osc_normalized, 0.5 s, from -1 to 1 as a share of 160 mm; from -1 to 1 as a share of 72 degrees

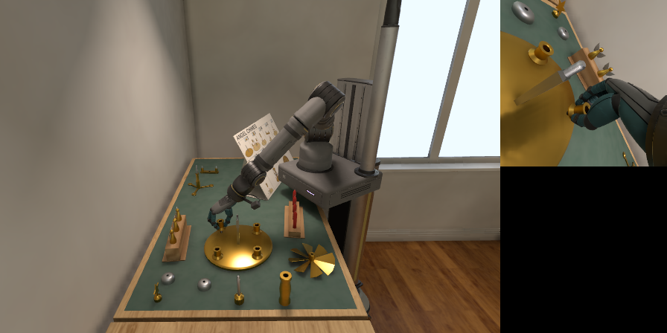R 515 57 848, -3 -18 -98, 96 -27 2, 15, tips 13 25 104, 20 52 105, 5 53 105. Base. Camera 831 808 1414, -46 -79 -40, -86 50 -1

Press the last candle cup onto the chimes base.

[-0.003, 0.004, -0.073, -0.004, -0.010, 0.000, 1.00, 0.000, 0.000, 0.000, 0.000, 0.000, 0.000, 0.000, 0.000, 0.000, 0.000, 0.000, 0.000]
